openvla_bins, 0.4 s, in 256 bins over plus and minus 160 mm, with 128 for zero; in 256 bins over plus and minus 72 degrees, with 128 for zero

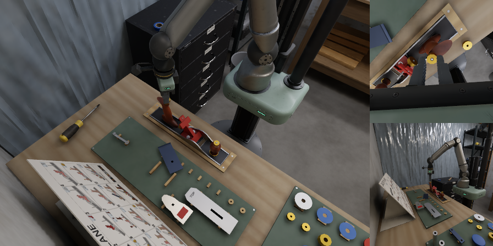R -71 -93 881, -3 58 82, -24 -80 56, 18. Base. Camera 1639, 3 -57 -82

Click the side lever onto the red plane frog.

85 151 111 127 144 150 37 128 128 128
